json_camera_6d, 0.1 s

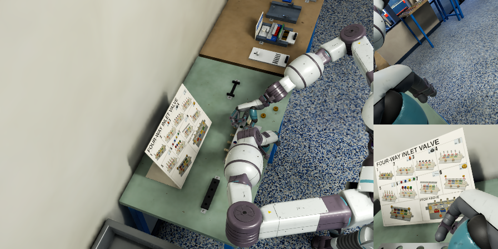R 263 22 1993, -27 96 10, -92 -29 28, 11, tips 24 35 134, 26 77 136, 9 56 79. L 373 126 1889, 7 57 82, -72 60 -35, 119, tips 22 14 152, 34 -130 154, 9 -130 155. Base. Camera 1772, -7 -57 -82
{"right": {"position": [0.263, 0.022, 1.993], "rotation": [-0.300, 0.019, -0.954, -0.916, -0.286, 0.283], "gripper": 0.011, "thumb": [0.024, 0.035, 0.134], "index": [0.026, 0.077, 0.136], "middle": [0.009, 0.056, 0.079]}, "left": {"position": [0.373, 0.126, 1.889], "rotation": [0.693, 0.564, -0.449, -0.718, 0.599, -0.355], "gripper": 0.119, "thumb": [0.022, 0.014, 0.152], "index": [0.034, -0.130, 0.154], "middle": [0.009, -0.130, 0.155]}, "base": [0.000, 0.000, 0.000]}

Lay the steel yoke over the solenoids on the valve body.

{"right": {"position": [0.261, 0.021, 1.994], "rotation": [-0.303, 0.014, -0.953, -0.915, -0.283, 0.287], "gripper": 0.000, "thumb": [0.025, 0.046, 0.129], "index": [0.028, 0.068, 0.131], "middle": [0.009, 0.055, 0.079]}, "left": {"position": [0.373, 0.126, 1.889], "rotation": [0.693, 0.564, -0.449, -0.718, 0.599, -0.355], "gripper": 0.119, "thumb": [0.022, 0.013, 0.152], "index": [0.034, -0.129, 0.154], "middle": [0.009, -0.130, 0.154]}, "base": [0.000, 0.000, 0.000]}
